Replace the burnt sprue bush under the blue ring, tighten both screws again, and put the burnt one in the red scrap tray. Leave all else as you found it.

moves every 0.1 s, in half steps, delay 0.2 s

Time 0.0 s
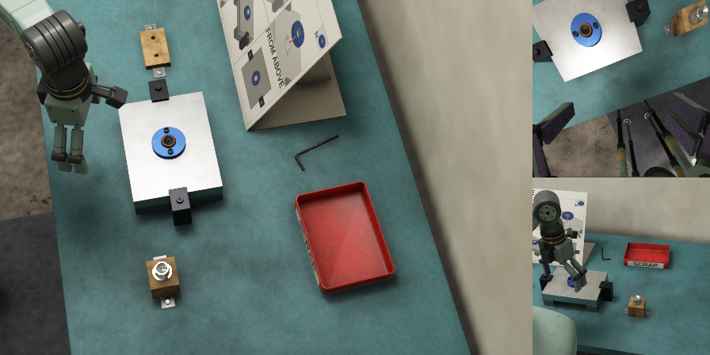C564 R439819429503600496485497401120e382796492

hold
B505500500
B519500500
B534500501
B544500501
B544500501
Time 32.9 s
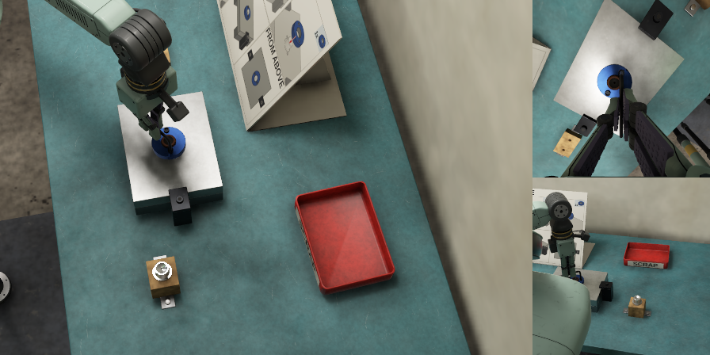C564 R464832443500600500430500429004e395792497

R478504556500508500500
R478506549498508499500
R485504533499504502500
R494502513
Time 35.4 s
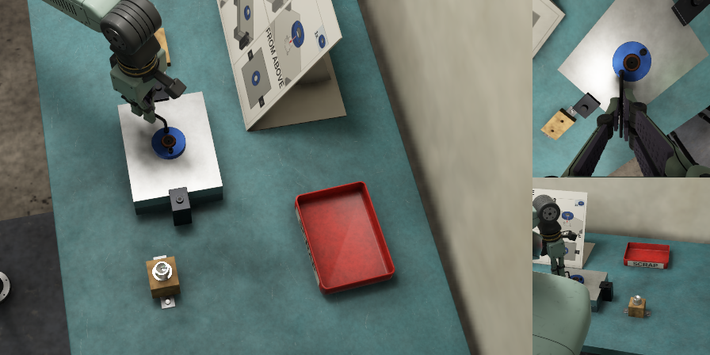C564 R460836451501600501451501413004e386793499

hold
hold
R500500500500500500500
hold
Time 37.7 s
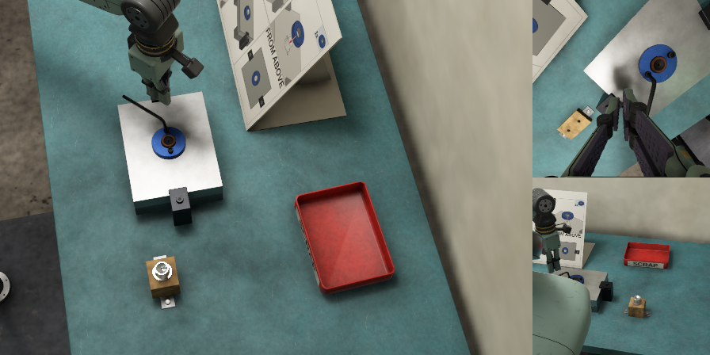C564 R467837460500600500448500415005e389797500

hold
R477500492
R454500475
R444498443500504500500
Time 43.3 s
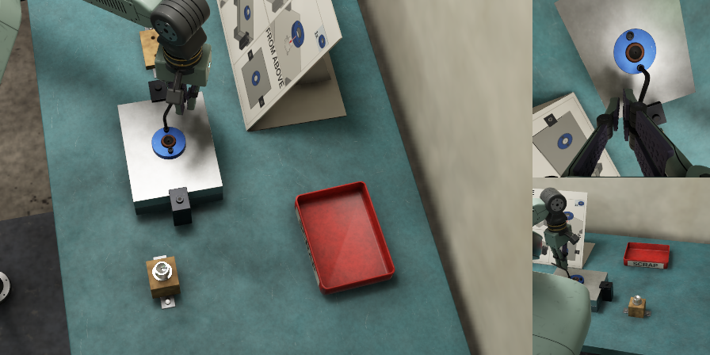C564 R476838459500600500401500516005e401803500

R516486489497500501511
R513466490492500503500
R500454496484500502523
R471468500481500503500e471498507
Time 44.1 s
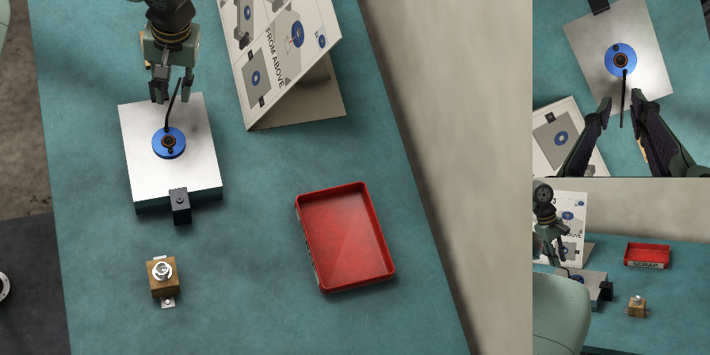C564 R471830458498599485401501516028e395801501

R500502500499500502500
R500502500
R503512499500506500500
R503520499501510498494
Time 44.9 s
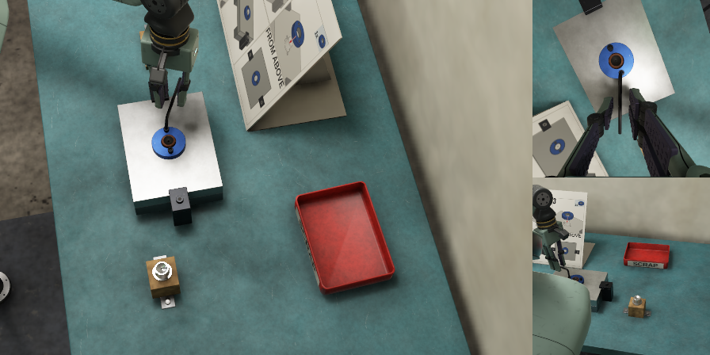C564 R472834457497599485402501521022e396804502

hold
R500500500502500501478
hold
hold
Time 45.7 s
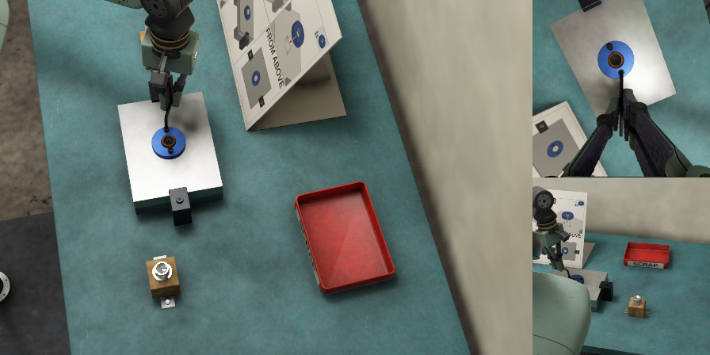C564 R472835457497599486402500521004e396804502

hold
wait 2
R499496497507500499500
R498496495514498498500
R493494495519486497500
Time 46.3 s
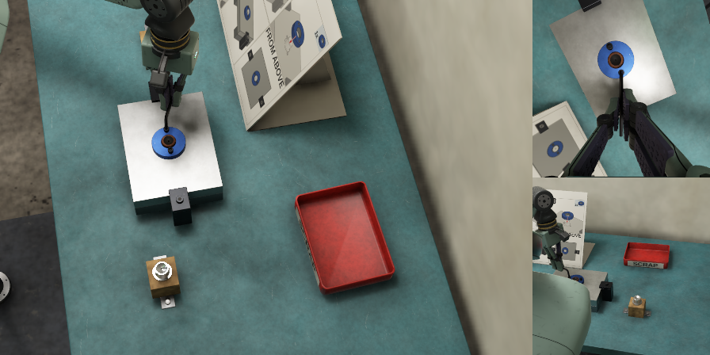C564 R472835457497599488402500521004e396803501

R487494494519468497500
R480496496512444499500
R473500497502426501500e468476493
R472500494499418502500e472490499
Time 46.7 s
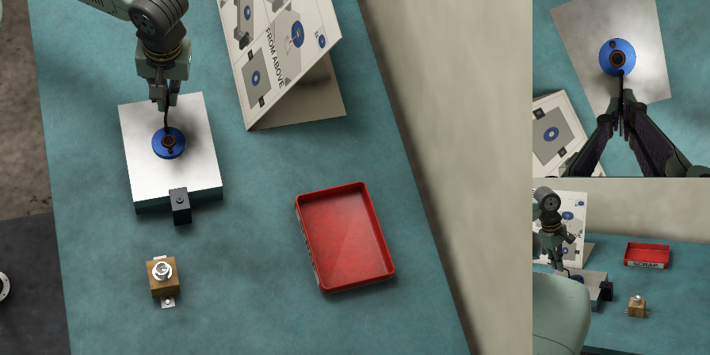C564 R469833456500600501400500496004e392795498

R474500491499418502500e485504504
R476500485499418502500e489506504
R479500482499418502500e491500500
R483500479499420502500e499504502
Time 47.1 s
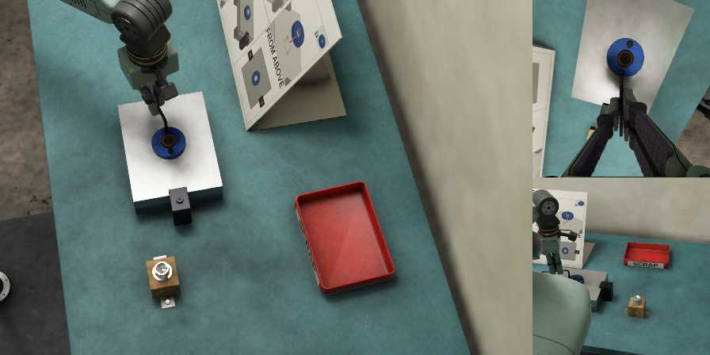C564 R462834454500600500427500432004e387794499

R484500476500418500500e500500500
R488500473500418500500e503496499
R493500471500416500500e510496498
R498500471500416500500e513492495
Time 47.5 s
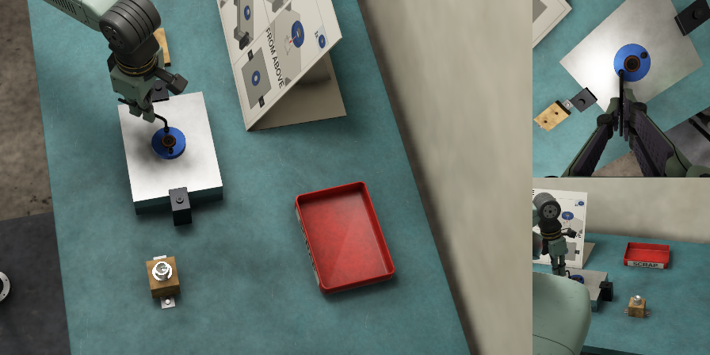C564 R459833449500600500472501404004e387794499

R502500475497422501500e517496496
R504500480497438501500e512496497
R504500486500458500500e512500499
R501500492500478500500e509504500
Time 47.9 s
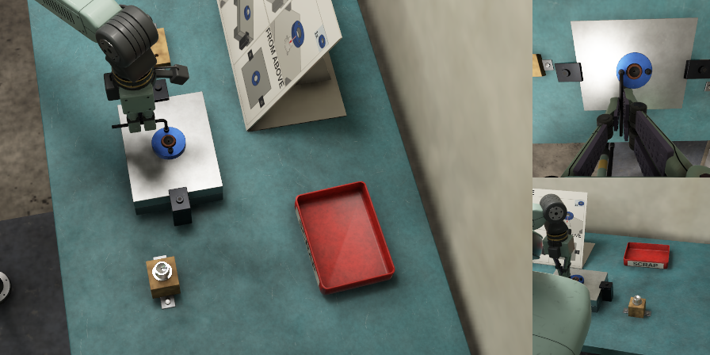C564 R460833443500600500528500404004e390792498

R502500496500492500500e504502502
R500500500
hold
R499500502500502500500
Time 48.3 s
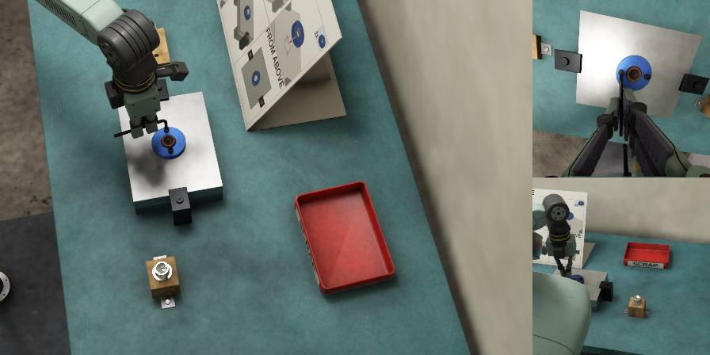C564 R460833442500600500538500408004e391792498

R500500504500510500500
R499500506500516500500
R498494504500512500500
R499490502
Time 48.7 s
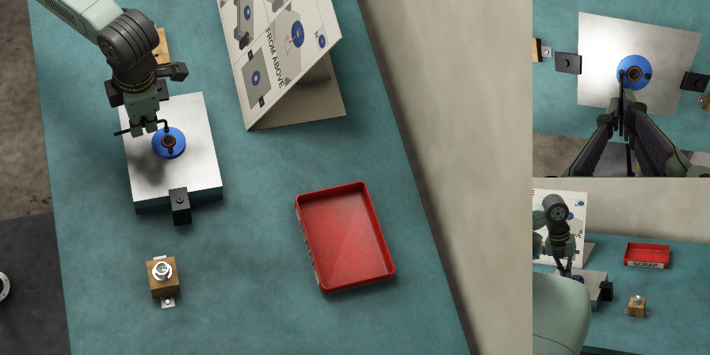C564 R460833443500600500532500405004e391794498

R500486500
R503486497
R526492485500502500500
R552496471500506500500
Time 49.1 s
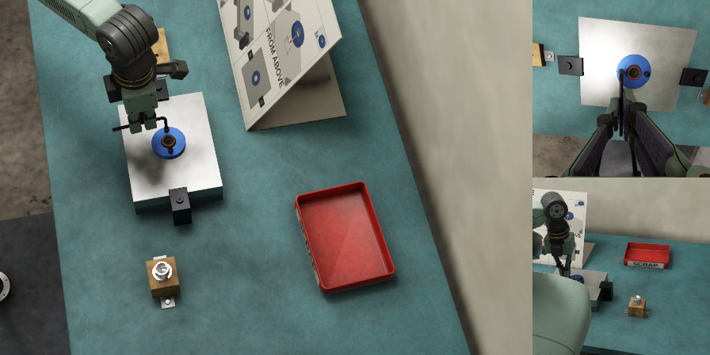C564 R460831443500600500530500405004e392793498

R579498454500508500500
R597500444501510498500e617512467
R594512445501510498500e615526468
R577530455501508498500e583522471
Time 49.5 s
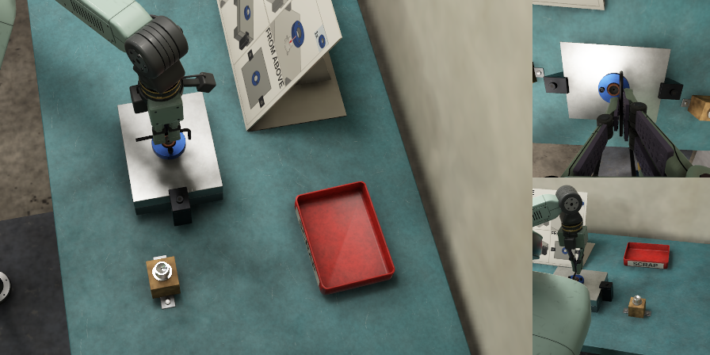C564 R476830434499600500525500403004e411792492

R542554475
R512572492
R500558500
R499526502498500499510
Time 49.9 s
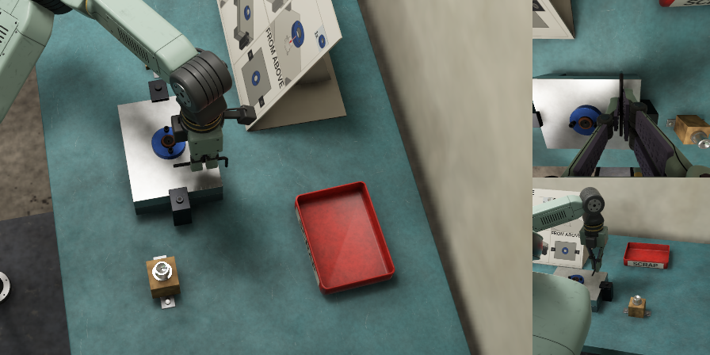C564 R486841428500600501521501402004e423797489

R499508502498500499508
hold
hold
hold
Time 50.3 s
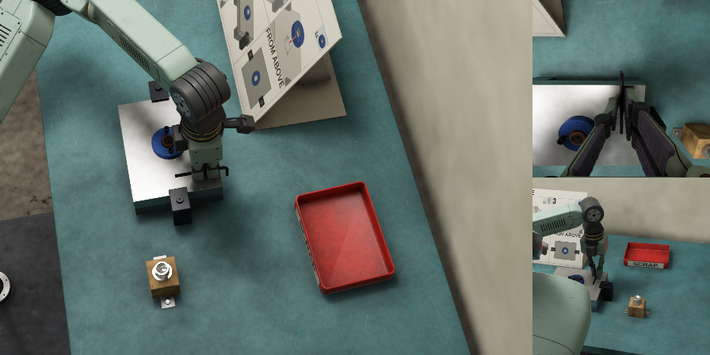C564 R486844428500600500521500402014e422799490

hold
R500490500500500500508
R498478499500500500521
R497470501
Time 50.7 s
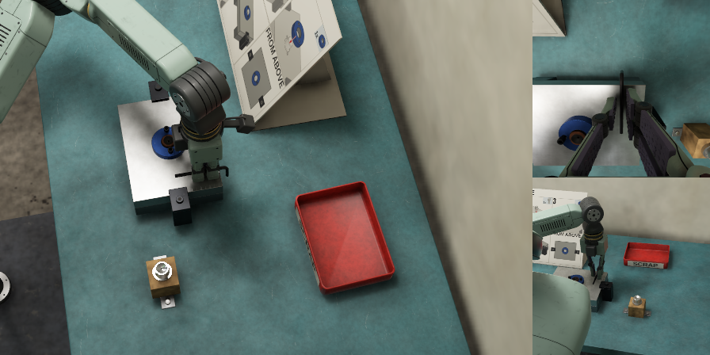C564 R486843428500600500521500402017e422799490

R492468508500500500529
R479474519
R466486529500500500526
R458494536
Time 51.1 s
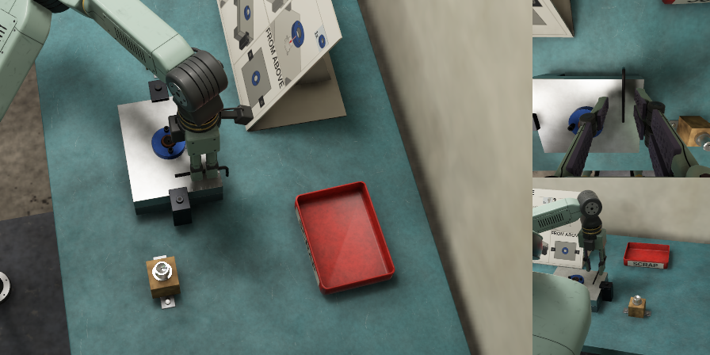C564 R484837430500600500521500402046e419796490

R455498537502500501518
R457498533
R463498530499500502509
R475498522
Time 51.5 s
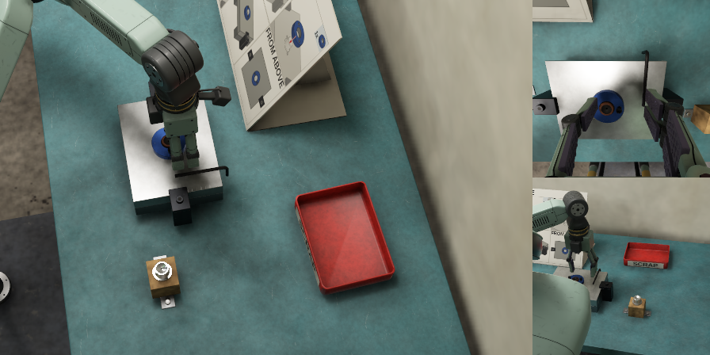C564 R474836438501600500521500402073e408797496

R485500513
R493500506
hold
hold
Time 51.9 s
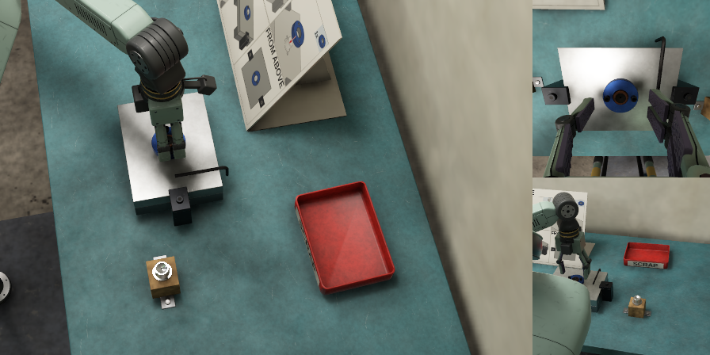C564 R470836441500600500521500402076e404798498

hold
R500514500500500500497
R500526500500500500494
R500532500
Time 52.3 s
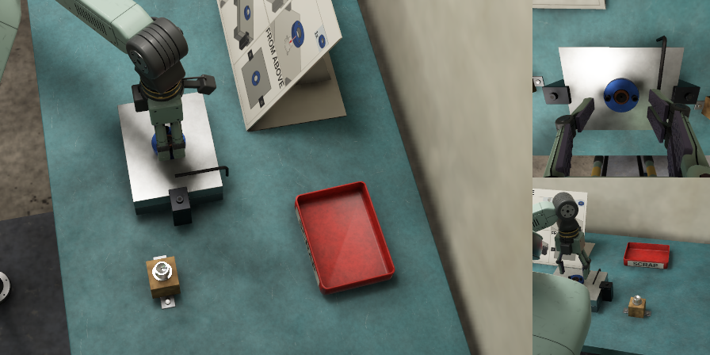C564 R470837441500600500521500402076e404799498

R501530498
R500522500
R500512500
hold
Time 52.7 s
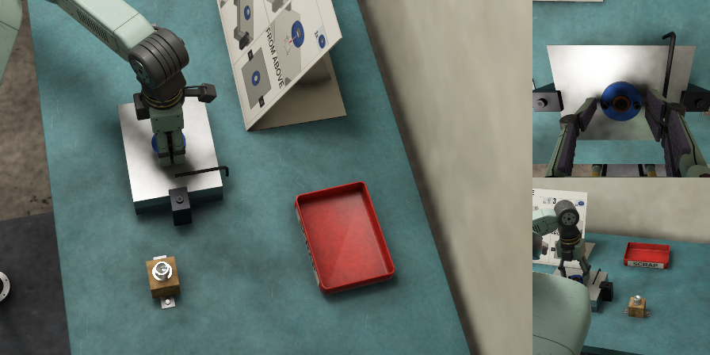C564 R470843441500600500521500402070e404802499

hold
R500500500500500500479
hold
hold
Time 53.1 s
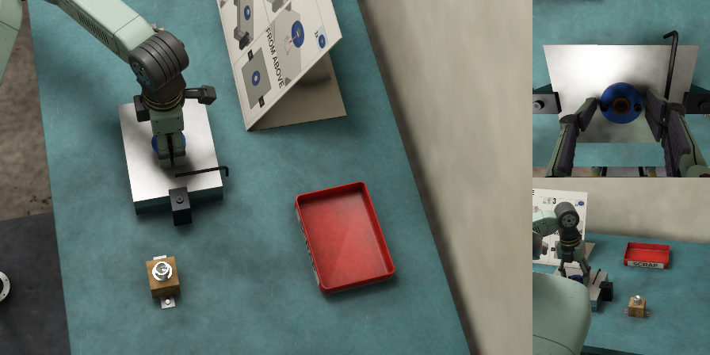C564 R470844441500600500521500402070e404802499

hold
hold
hold
hold
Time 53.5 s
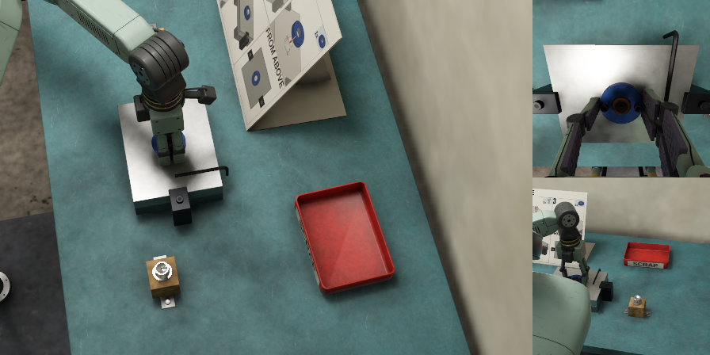C564 R470844441500600500521500402059e404802499

R500498500
R500496500
hold
hold
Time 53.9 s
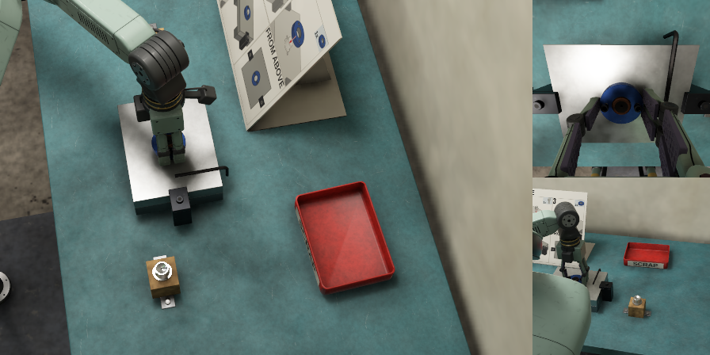C564 R470844441500600500521500402059e404802499

hold
R500486500
R502472501
R506464511
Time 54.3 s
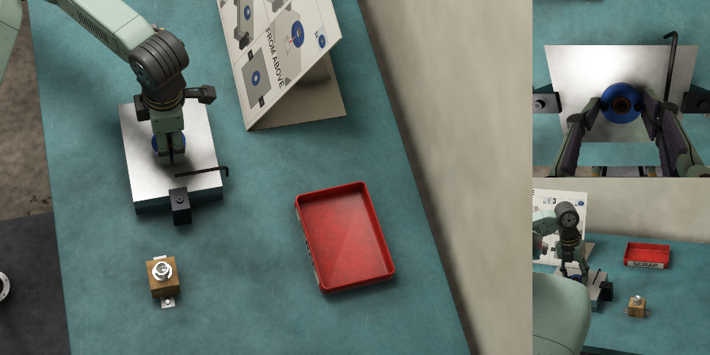C564 R470843441500600500521500402059e404801499

R513464525
R528480556
R540500577
R533526563
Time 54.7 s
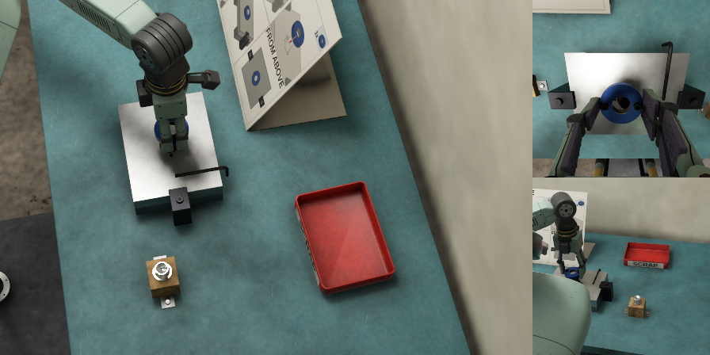C564 R474836447500600500521500402059e403800498

R517544531
R506536511e500524509
R503520503501500498513
R500506500
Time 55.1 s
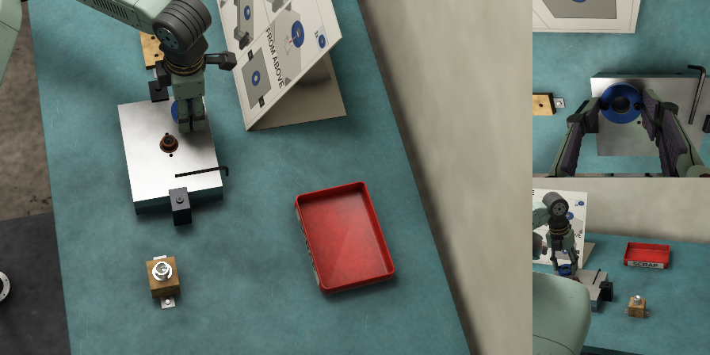C564 R479844456500600500521500402060e403805501

hold
hold
hold
hold
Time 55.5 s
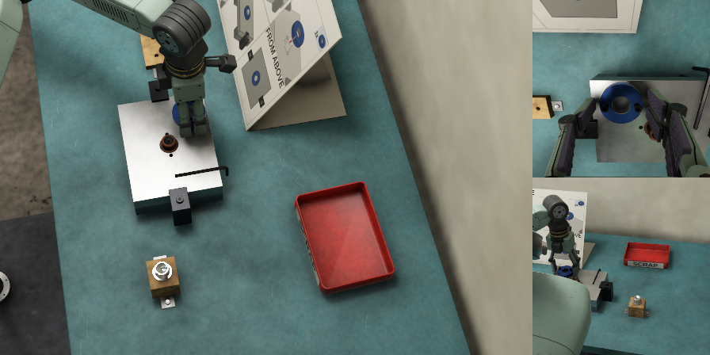C564 R479844456500600500521500402072e403806501

R500484500
R498466499500500500495
R494460489
R488464477500500500484
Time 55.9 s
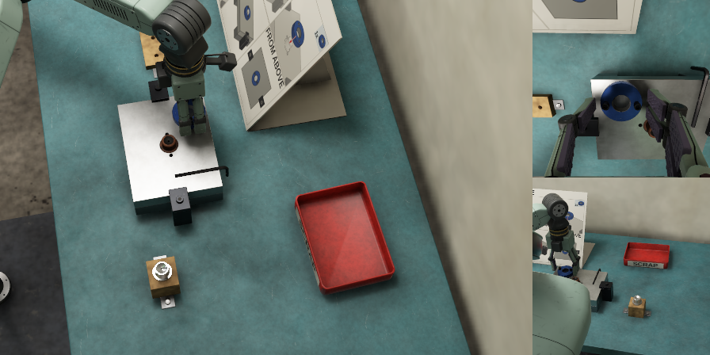C564 R478840456500600500521500402071e403804500

R480480461
R472496449499500502480
R470502443
R473508447500500500489
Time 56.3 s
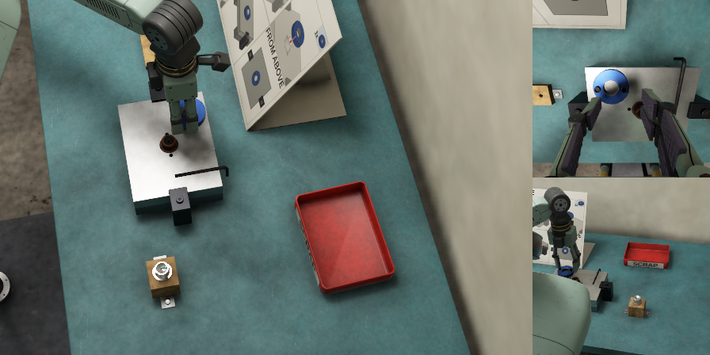C564 R473836447500600500521500402046e403800499

R482528466
R494544489
R500538500
R499518502
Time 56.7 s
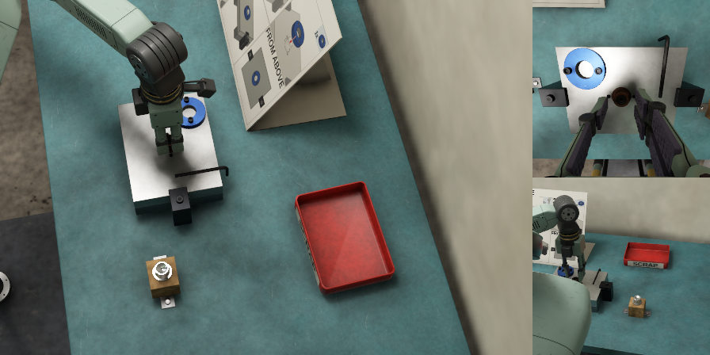C564 R470841441500600500521500402038e404800499

R500504500
hold
hold
R500500500500500500476
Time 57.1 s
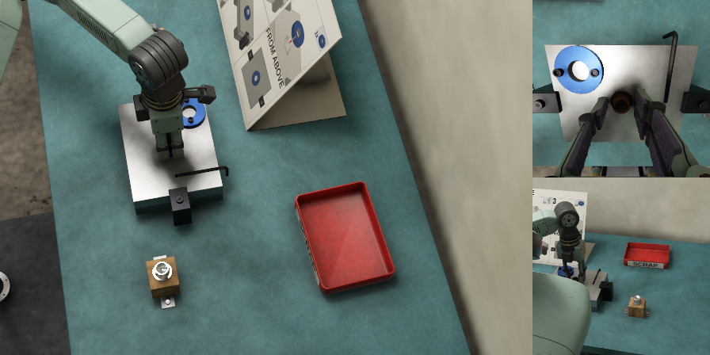C564 R470844441500600500521500402038e404802499

hold
hold
hold
hold
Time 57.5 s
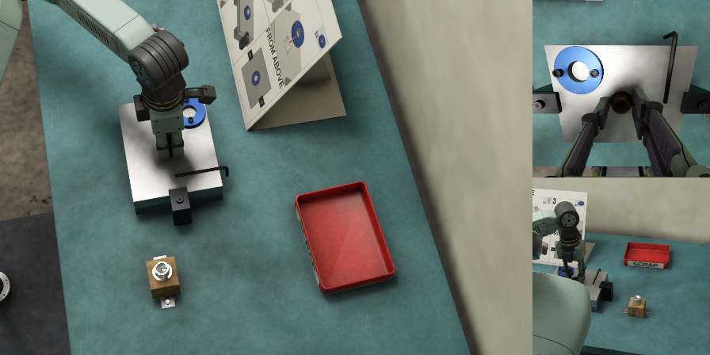C564 R470844441500600500521500402026e404802499

hold
hold
hold
R500486500
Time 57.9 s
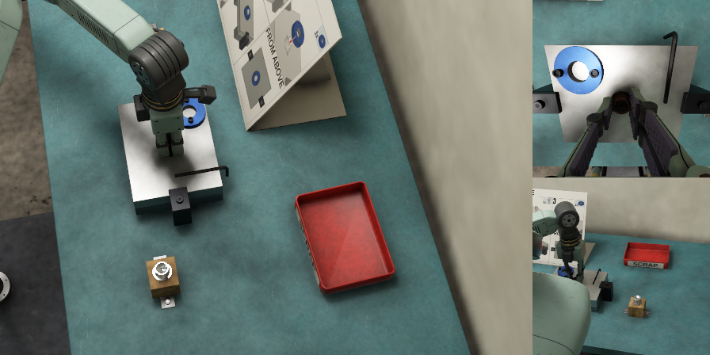C564 R470844441500600500521500402024e404802499

R500470500
R500454500
R501444498
R503432493
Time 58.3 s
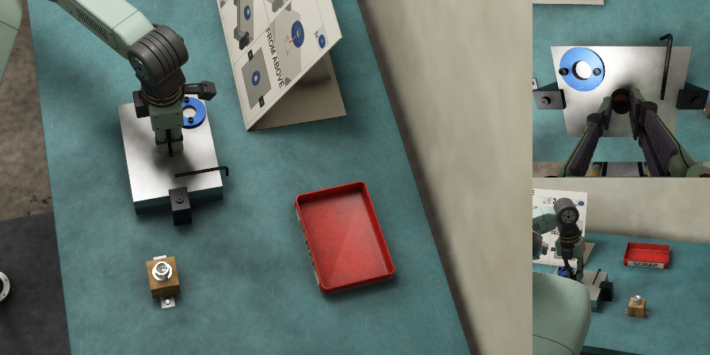C564 R470838441500600500521500402024e404799498

R513428481
R535448450
R553480419
R566498400e595478439
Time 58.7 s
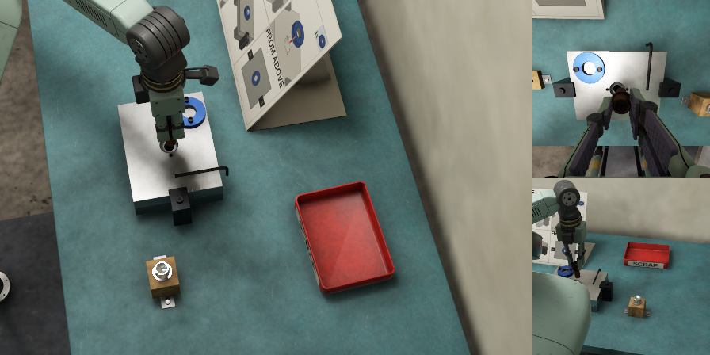C564 R474824436500600500521500402024e409791492

R568500396e610506439
R568502395e607512431
R566510400
R553534420
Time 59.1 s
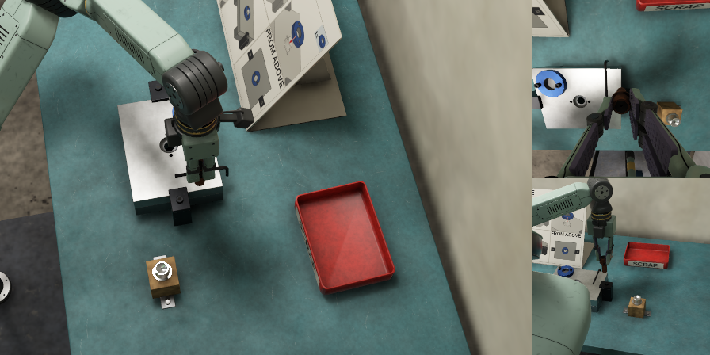C564 R489824413499600500521500402024e432790478

R534560447
R518580473
R506586492
R499566502
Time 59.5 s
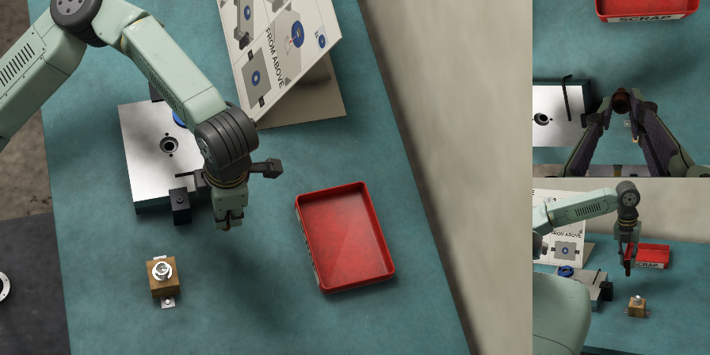C564 R497838400500600500521500402024e442793470

R499538502
R500518500
R500510500500500500518
hold
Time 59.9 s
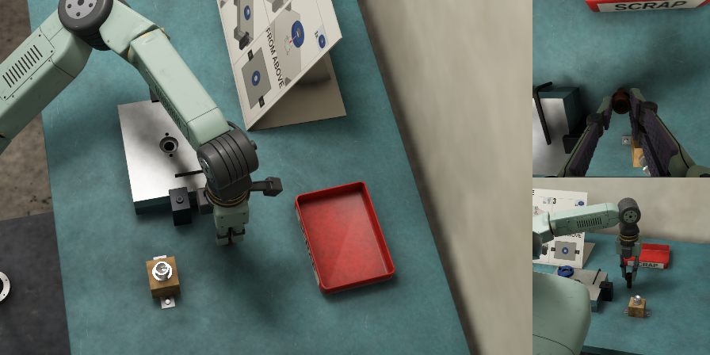C564 R497846401500600500521500402024e443797472

hold
hold
hold
hold
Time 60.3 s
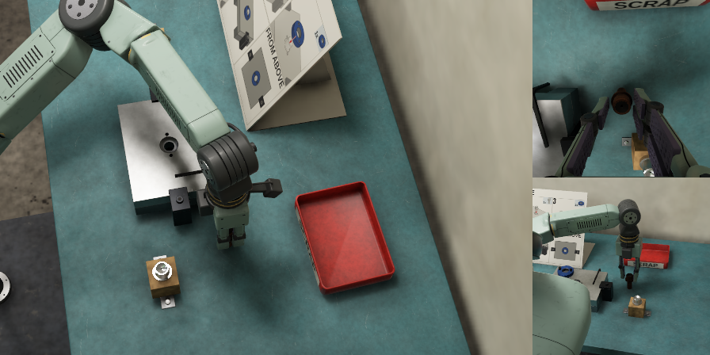C564 R497846401500600500521500402042e443797472

hold
hold
hold
R500480500500500500504
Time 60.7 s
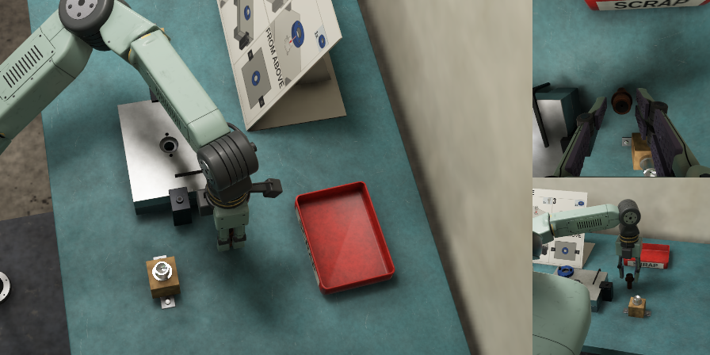C564 R497846401500600500521500402042e443797472

R496460498500500500508
R480450487
R460456471e498484490
R436474452e512508492
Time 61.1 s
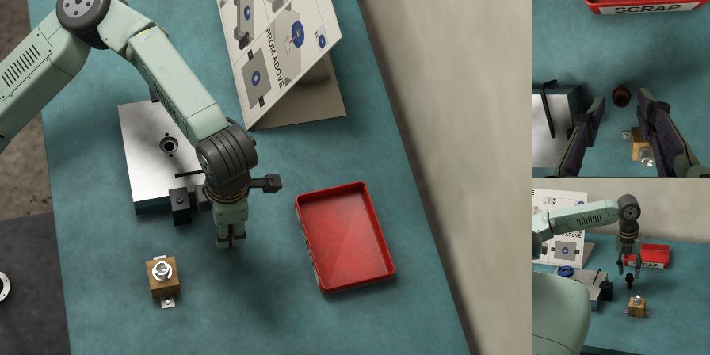C564 R495839399500600500521500402050e442794471

R415490436e514506489
R416500439e506490485
R426500445e505486483
R447500461e514504484
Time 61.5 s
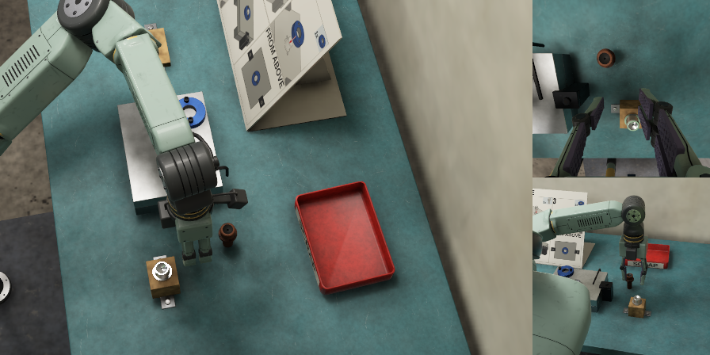C564 R479836388501600500521500402050e443793469

R470502478e522524490
R487502490e518522495
hold
hold
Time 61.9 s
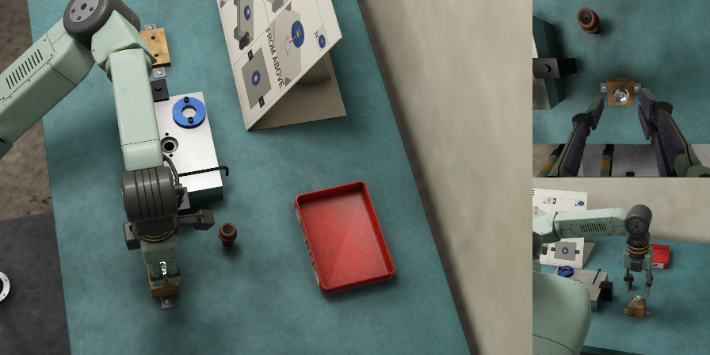C564 R471836382501600500521500402050e447796466

hold
R499516502500500500494
R497530501500500500488
R497538503
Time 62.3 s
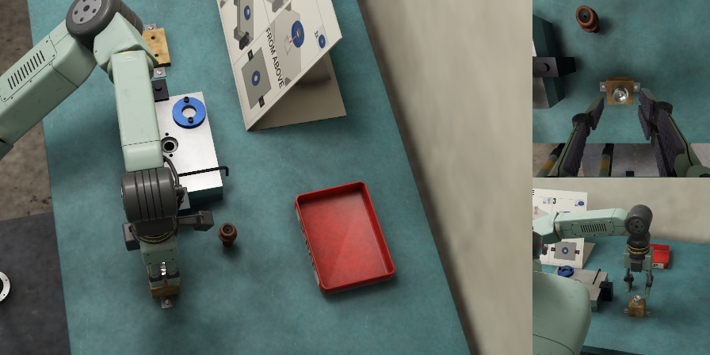C564 R471838382500600500521500402046e447796467

R497534501
R497524501
R500514500
hold
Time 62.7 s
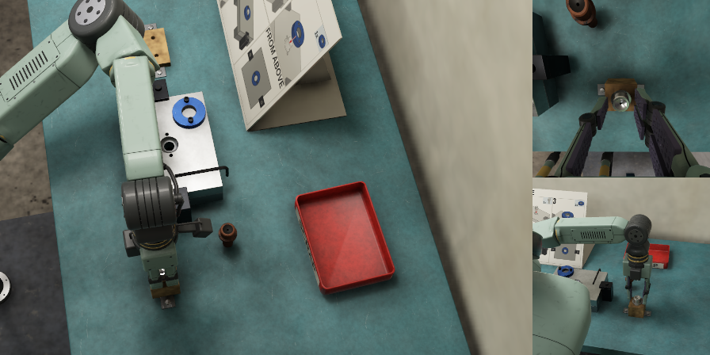C564 R470844382500600500521500402038e447799468

hold
R500500500500500500476
hold
hold
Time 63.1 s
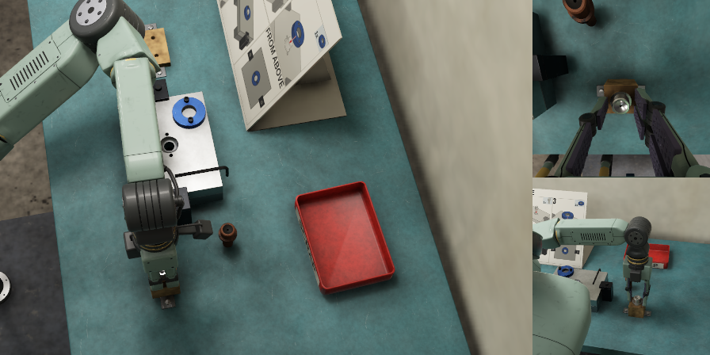C564 R470845382500600500521500402038e447799468

hold
hold
hold
hold
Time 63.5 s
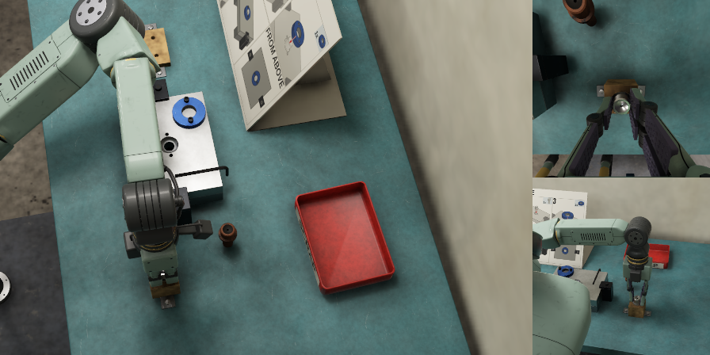C564 R471845382500600500521500402024e447799468

hold
R500484500
R500468500
R500452500
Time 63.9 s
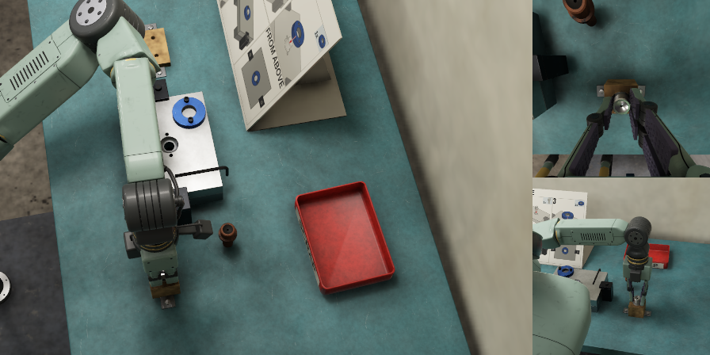C564 R471844382500600500521500402024e447799468

R499438502
R500424515
R500422535e481480509
R501450572
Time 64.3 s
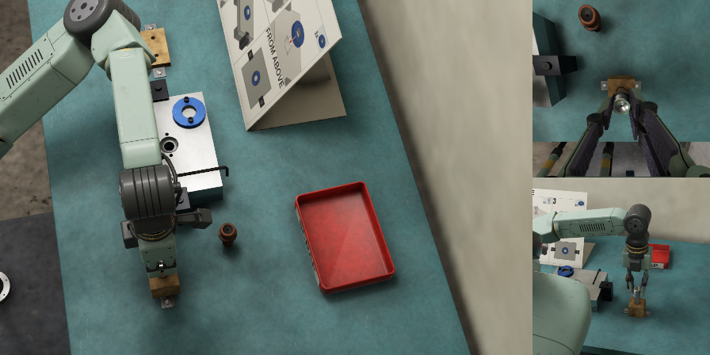C564 R470831383500600500521500402024e445793467

R501484607
R500500624
R500502629e420518578
R501504627e406502570
